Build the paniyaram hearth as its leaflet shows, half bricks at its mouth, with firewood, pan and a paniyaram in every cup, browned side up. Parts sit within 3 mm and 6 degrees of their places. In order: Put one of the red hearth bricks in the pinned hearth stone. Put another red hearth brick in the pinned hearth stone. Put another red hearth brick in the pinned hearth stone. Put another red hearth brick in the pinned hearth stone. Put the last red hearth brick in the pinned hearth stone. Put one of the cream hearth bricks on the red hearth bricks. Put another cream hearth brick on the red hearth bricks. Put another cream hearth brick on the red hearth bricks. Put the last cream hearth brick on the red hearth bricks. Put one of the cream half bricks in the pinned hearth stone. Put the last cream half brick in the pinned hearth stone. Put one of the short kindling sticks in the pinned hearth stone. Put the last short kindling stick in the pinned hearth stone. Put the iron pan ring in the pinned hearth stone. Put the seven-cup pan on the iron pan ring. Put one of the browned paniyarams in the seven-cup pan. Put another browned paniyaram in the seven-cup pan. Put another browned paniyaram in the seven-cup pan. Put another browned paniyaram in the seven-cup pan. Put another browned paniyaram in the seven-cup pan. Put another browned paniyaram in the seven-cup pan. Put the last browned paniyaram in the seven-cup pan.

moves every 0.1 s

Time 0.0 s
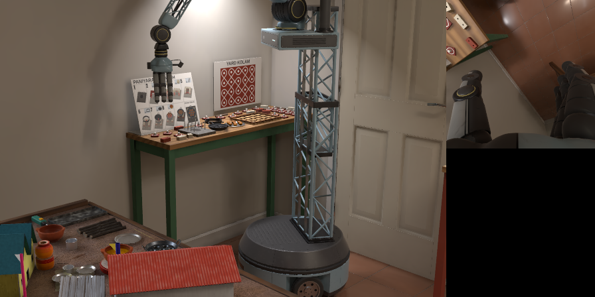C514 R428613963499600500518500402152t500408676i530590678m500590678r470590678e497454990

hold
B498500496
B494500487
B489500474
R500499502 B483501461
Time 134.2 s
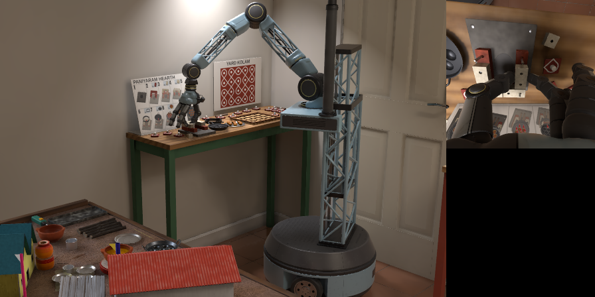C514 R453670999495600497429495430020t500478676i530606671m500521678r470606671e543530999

Rt500501500m500498500
Rt500499500m500501500
hold
Rt500499500m500501500
Rt500499500m500501500
Rt500496500m500503500
Rm500504500
Rt500496500i500504497m500503500r500504497
Ri500511492m500501500r500511492
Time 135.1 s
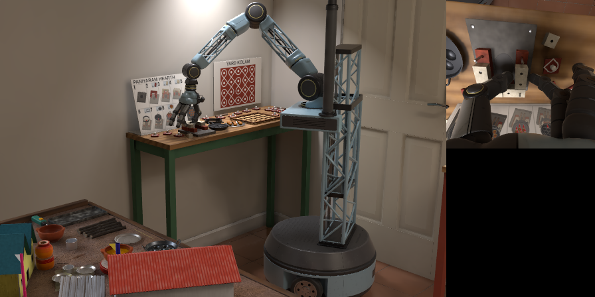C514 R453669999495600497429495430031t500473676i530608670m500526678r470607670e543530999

Ri500514490r500514490
Ri500513490r500514490
R500498500i500509493
R500489498r500506496
R500481496500497500500
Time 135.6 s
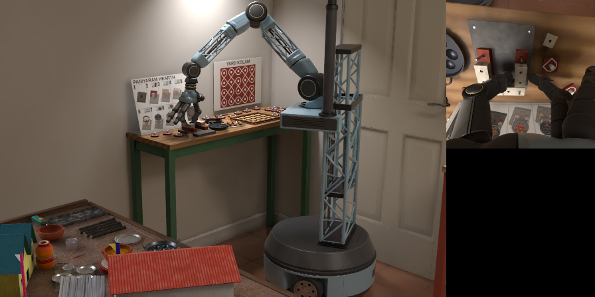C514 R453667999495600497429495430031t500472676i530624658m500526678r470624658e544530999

R501482491500485500500i500501499
R501488486500472500500e502505512
R500493480500464499500r500502498
R500495476500461499500
R500497473500460499500
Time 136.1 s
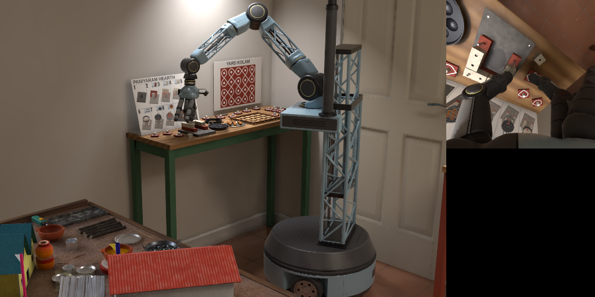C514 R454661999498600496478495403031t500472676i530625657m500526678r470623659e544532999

R500498473500459499500
R500499475500459499500
R500501476500461499500e486519509
R501509480500468500500e485519507
R501518485500477500500e484518504
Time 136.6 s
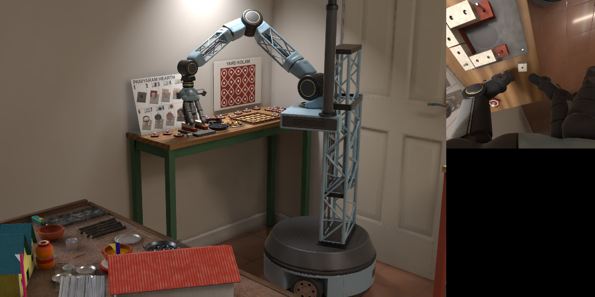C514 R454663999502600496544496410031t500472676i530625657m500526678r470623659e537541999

R500523491500488500500
R500523496
R500515500
R501506501
R501500500
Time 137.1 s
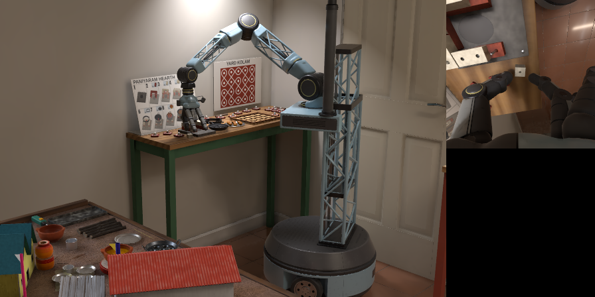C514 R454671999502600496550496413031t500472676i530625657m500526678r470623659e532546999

hold
hold
hold
R501508500
R501515500
R501518500
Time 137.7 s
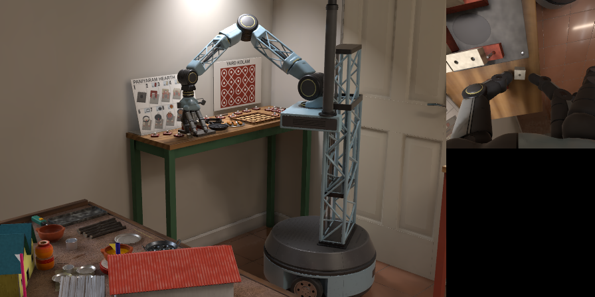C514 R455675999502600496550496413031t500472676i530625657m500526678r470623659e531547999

R500515501t500503500m500498500r500502498
R500509501t500506500m500495500
Rm500495500
Rt500506500m500495500
Rt500506500m500495500
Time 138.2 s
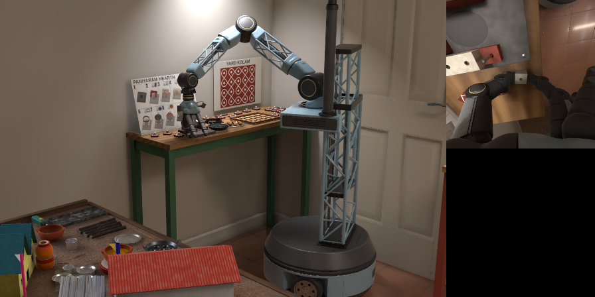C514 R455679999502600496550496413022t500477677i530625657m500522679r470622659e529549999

R500500500t500502499m500497499
Rt500504498i500495504m500493497r500499500
Ri500493506r500496503
Rt500506498i500493506m500492497r500495504
Ri500492506m500492498r500497502
Ri500492506
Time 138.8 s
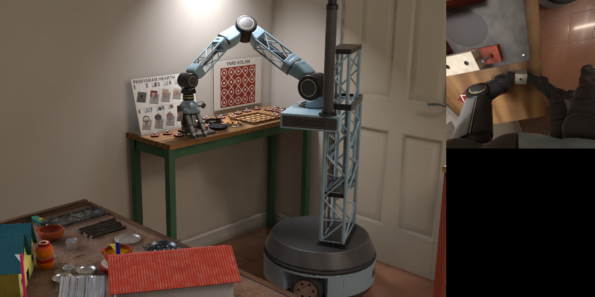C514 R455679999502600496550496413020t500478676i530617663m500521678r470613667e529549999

hold
Ri500493504r500503498
hold
hold
Ri500497502
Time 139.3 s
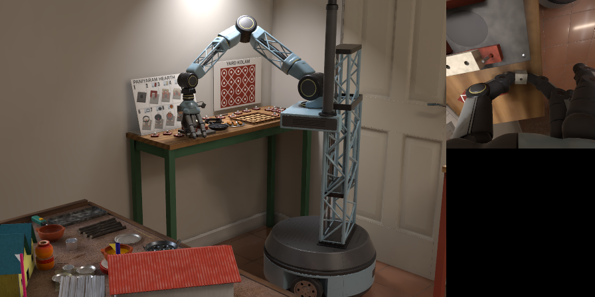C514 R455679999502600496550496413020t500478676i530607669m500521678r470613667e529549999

R500498500
R501489500500502500500
R503480501500506500500
R508476503500519500500e517479497
R513479505500533500500e521473493
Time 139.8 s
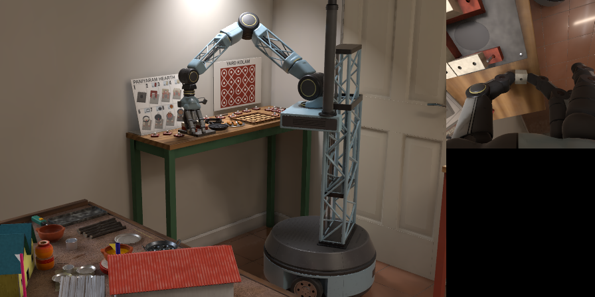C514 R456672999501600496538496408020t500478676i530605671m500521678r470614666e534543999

R514482507500541500500
R512482510500543499500
R508481518500544499500
R503479525500544500500
R500481529500542500500
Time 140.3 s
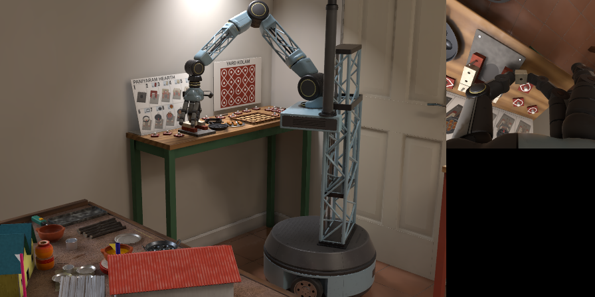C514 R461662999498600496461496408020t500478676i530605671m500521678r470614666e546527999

R497487527500538499500
R496500519500525499500e504496497
R498509509500512500500e497503501
R499509503500504500500
R500503500
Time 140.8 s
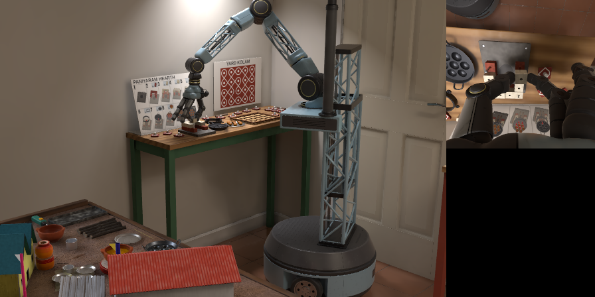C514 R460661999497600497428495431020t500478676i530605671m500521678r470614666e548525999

hold
hold
R500500500
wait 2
R501500500501500503500
R503501499501500505500
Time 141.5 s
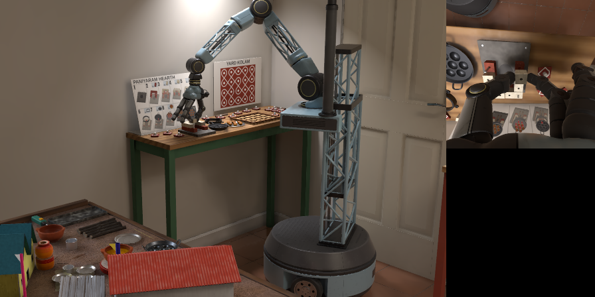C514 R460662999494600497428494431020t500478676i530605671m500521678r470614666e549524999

R503500499501500504500
R501500501500500502500
R500501500
R501502500
R500503500
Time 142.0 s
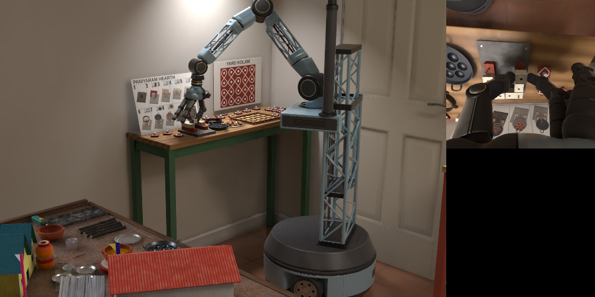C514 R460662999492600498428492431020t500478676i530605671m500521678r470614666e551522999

R500504500
hold
hold
hold
hold
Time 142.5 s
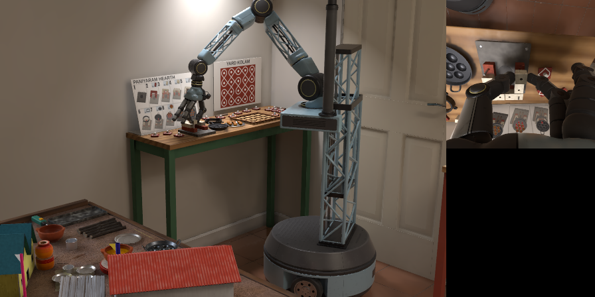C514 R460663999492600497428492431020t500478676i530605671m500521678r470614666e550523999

hold
hold
hold
R500507500
R500515500
R500517500
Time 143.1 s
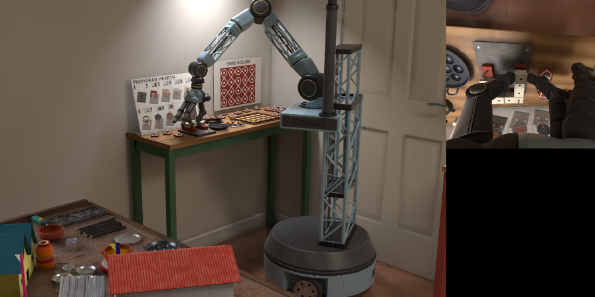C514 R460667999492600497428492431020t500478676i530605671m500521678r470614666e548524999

R500513500
R501506500
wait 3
Rt500503499m500494498
Rt500501500m500498500
Rt500499500m500501500
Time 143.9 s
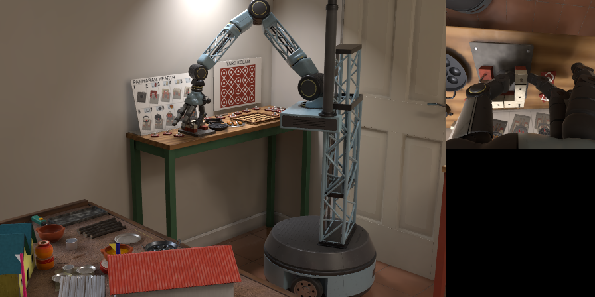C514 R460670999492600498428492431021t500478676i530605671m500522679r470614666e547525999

hold
Rt500499500m500501500
Rt500499500m500501500
Rt500497500m500503500
Rt500495500m500504500
Ri500504498r500502499
Ri500511493m500501500r500506495
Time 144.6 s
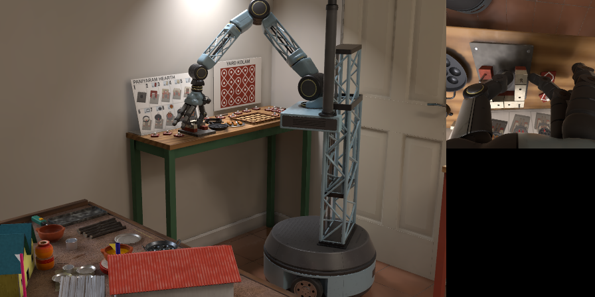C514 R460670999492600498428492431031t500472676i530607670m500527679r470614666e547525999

Ri500514490m500500499
Ri500513490
Ri500510492r500505496
Rr500505496
R500498500r500505496
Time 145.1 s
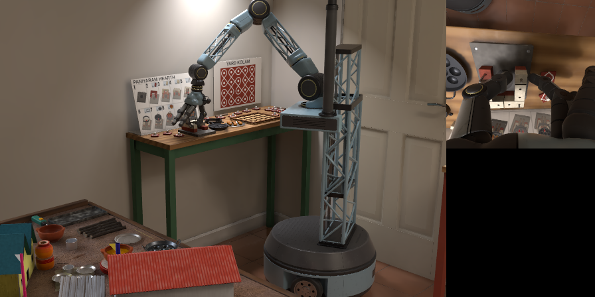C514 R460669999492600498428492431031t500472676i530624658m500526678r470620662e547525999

R500487500i500501499r500505495
R501476502500501500500i500501499r500504496
R510473514501505498500r500504496
R519479530501509497500
R527489541501513496500e524488509
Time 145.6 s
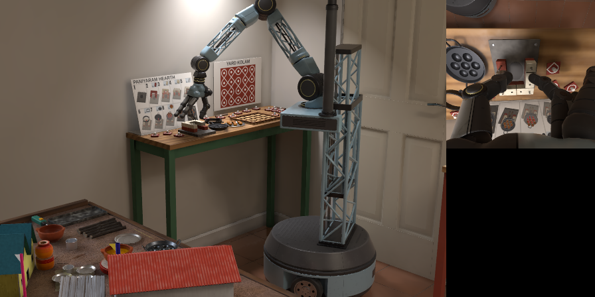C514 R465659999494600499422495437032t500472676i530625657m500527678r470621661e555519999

R531498548501515494500
R532502550502515494500
R533503551502515494500r500505496
R534502551501516494500
R533503552500516494500
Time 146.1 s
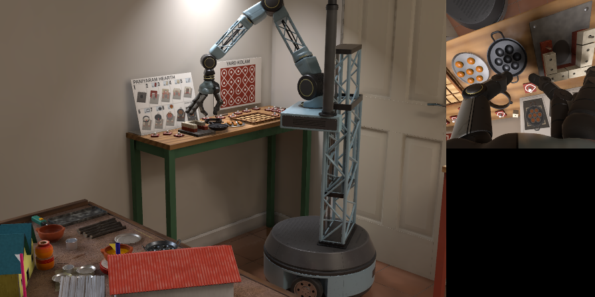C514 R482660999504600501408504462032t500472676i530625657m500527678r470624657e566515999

R533503551500516493500r500501499e515500514
R533503550500516493500e514501515
R532502550500515494500e513501514
R533502551500515494500e513502515
R532503551499516494500
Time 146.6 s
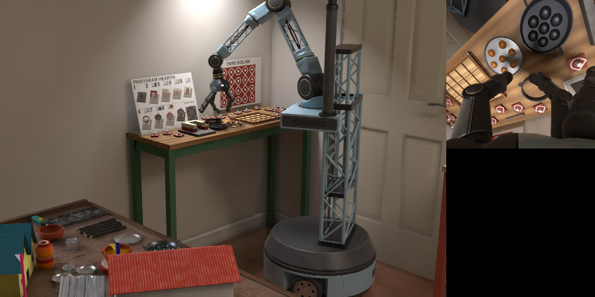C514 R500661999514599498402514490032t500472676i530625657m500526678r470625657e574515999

R528504552499516494500
R512506546499513495500
R495509538499510496500
R478511525500505497500
R469511514
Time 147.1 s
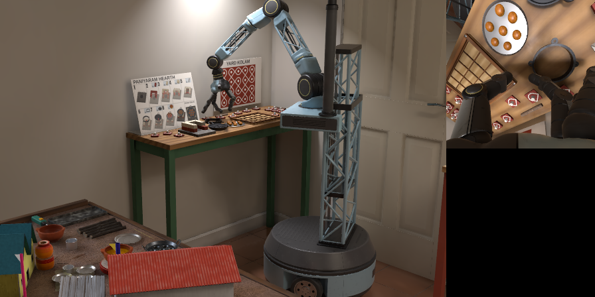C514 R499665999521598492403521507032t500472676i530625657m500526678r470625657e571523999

R468509506501500500500
R473507504
R485504503
hold
hold
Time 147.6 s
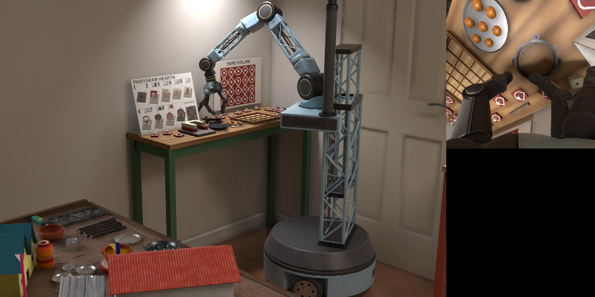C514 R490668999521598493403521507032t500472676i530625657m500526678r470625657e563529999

hold
hold
R493503499501502499500e494506503
R487506499502503498500
R485509499502503497500
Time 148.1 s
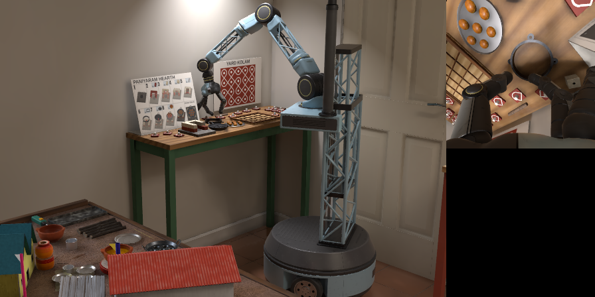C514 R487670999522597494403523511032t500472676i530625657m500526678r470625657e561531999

R490509499501502498500
R495508500501501499500
R498509501
R499509499500500500500
R500508499
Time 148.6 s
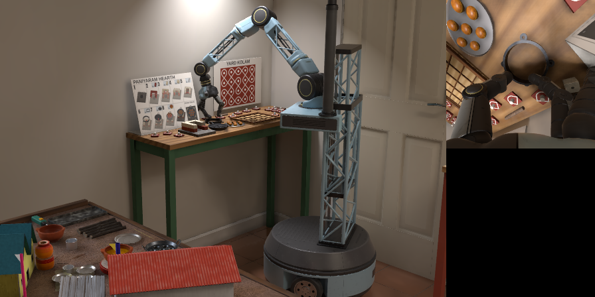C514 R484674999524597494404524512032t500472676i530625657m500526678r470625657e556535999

R502505498
R503501497
R505499497499498500500
R507498498497495499500
R508497499497493498500
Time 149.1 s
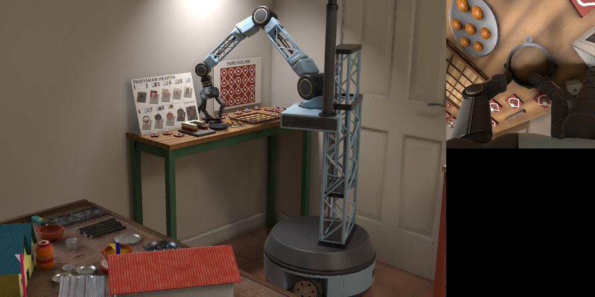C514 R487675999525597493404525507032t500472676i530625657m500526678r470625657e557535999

R509497500498493498500
R509497500498492498500
R509498501499492498500
hold
R502499499500498499500
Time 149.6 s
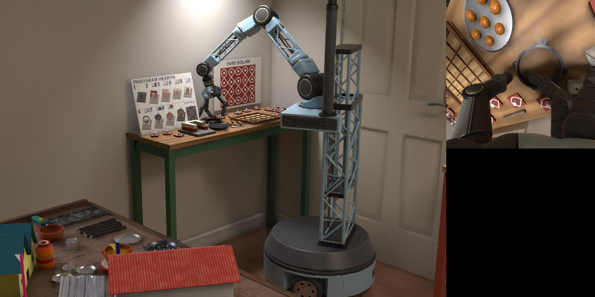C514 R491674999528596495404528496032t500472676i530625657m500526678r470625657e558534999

hold
hold
hold
R499498502
R499495503500500501500
R503491504501496504500
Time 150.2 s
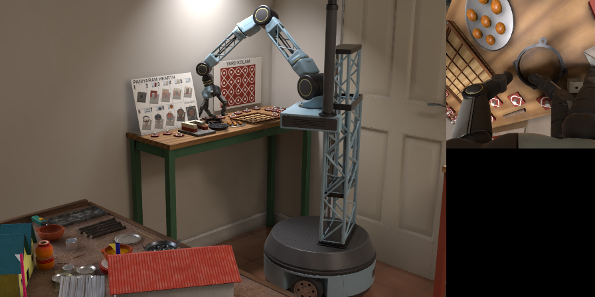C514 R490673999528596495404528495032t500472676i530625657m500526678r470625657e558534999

R509489505502490508500
R518490510502481511500
R523493514501474511500
R518495511501470511500e538483503
R507496506501469510500
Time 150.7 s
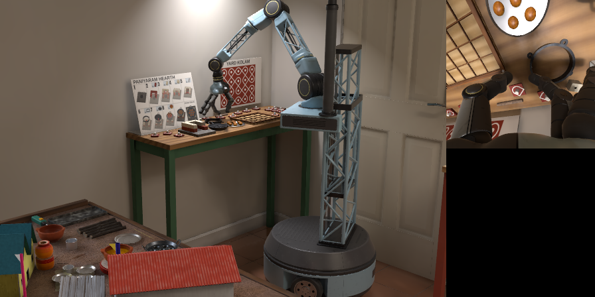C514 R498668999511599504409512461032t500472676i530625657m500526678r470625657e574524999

R499497501500468509500
R493498499500468509500
R489499498500468509500
R485499497500468508500
R475501497500468507500
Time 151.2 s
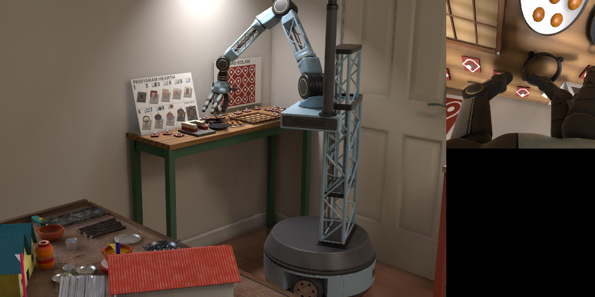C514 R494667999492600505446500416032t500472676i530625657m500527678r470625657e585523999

R466502497500468507500e505523529
R462504497500468508500e502529533
R463505497499469508500
R466504496499469508500
R468504495499471507500
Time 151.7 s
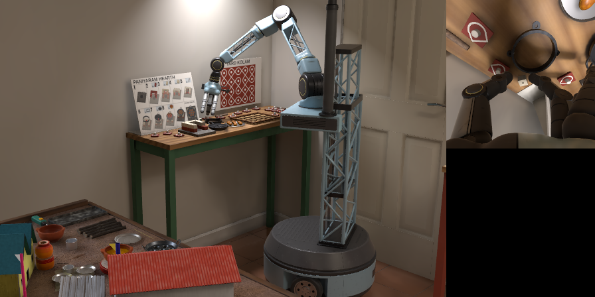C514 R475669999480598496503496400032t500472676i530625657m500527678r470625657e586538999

R474504495499475506500
R478504495499481505500
R487502497499489504500
hold
hold
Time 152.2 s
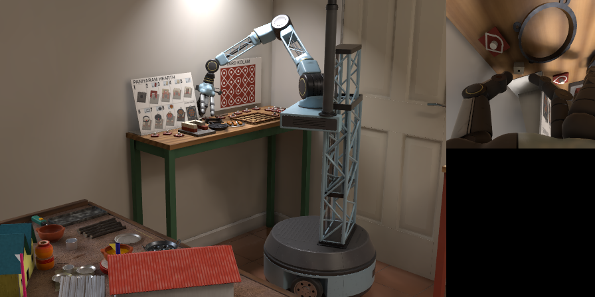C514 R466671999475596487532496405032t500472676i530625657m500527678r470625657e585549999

R500500499
hold
hold
hold
R497508500501500500500
R495516501502501500500
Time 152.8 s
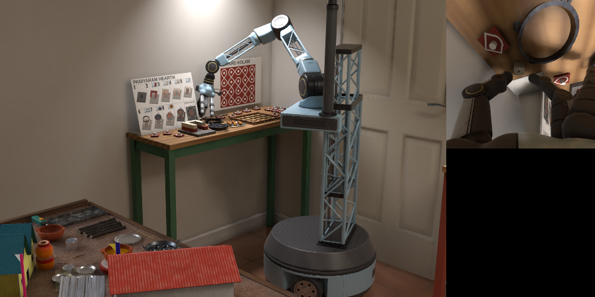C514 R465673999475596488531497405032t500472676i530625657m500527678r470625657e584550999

R496520501
R499517501t500503499m500499500
R500510500t500506499m500496500
hold
Rt500505500m500496500
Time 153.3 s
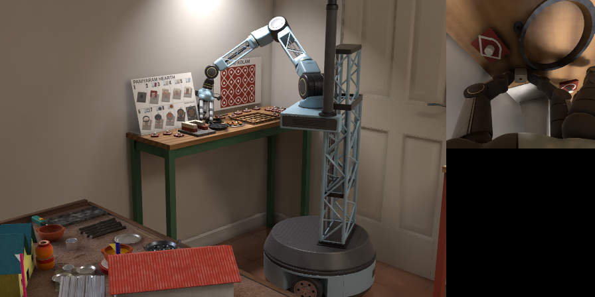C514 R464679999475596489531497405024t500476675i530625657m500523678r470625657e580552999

Rt500504500m500496500
Rt500501500m500495500
Rt500501499i500499501m500497499r500499501
Rt500503499i500493505m500495498r500495504
Ri500493506r500493506
Rt500505499i500492506m500494498r500493506
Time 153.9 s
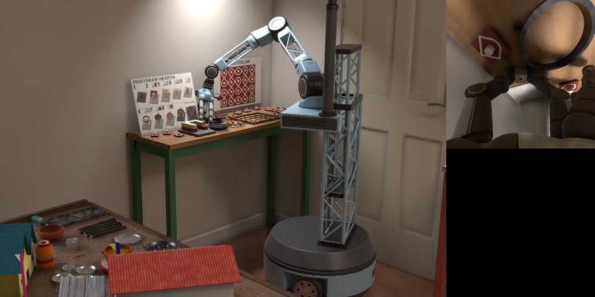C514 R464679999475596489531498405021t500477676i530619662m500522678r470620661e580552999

R500500500i500492506r500492506
Ri500492506r500492506
Ri500492505
Ri500493505r500494504
hold
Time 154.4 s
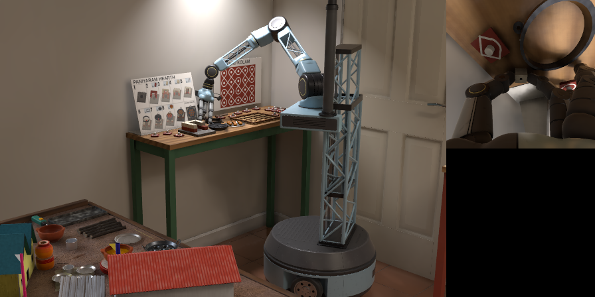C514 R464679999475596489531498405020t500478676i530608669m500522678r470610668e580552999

hold
R500498500i500498501r500497502
R500487500
R502474498500501500500e510487495
R509467485500507500500e513472484
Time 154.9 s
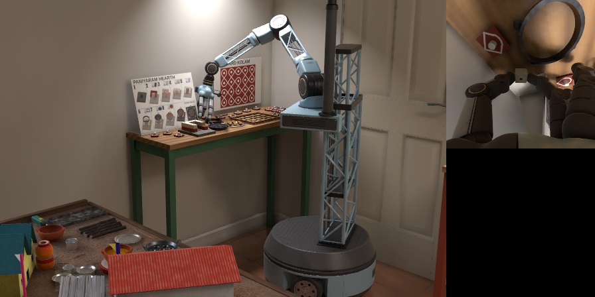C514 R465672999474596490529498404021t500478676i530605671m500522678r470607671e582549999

R515469470500514500500e515465478
R520478460501518500500e511460469
R523487456500520500500e503457460
R523492454500520500500
R522493453500520499500
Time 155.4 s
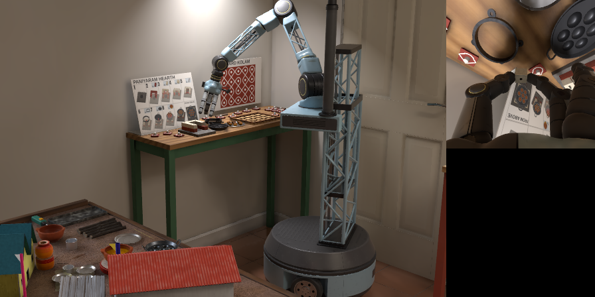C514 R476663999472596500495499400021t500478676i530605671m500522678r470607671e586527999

R520494453499520499500
R515494455499519499500
R509494457500519499500
R505494458500518499500
R499494458500518500500e487489467
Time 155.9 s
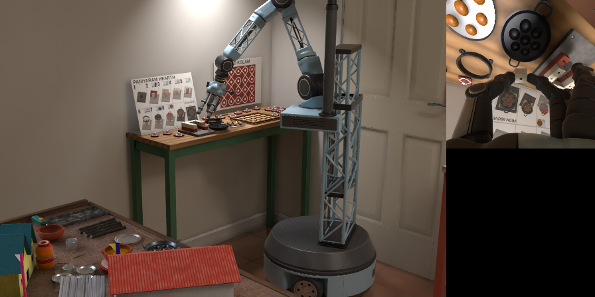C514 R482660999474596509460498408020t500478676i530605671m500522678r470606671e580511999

R493494459500519500500e485498483
R488495460500519499500e482504494
R484496456499519499500e476510500
R481498454500519500500e470515505
R485506466500514500500e471515505
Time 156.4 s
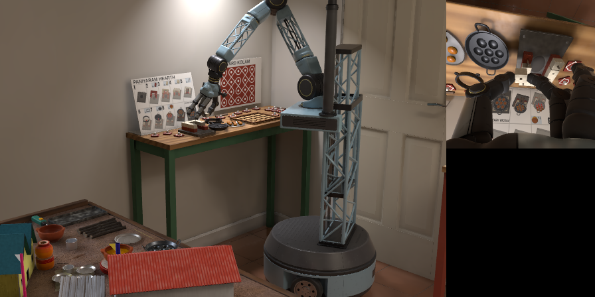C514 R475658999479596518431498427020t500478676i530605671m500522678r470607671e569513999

R492513482500508500500e477512502
R498511495
R500504499
hold
hold
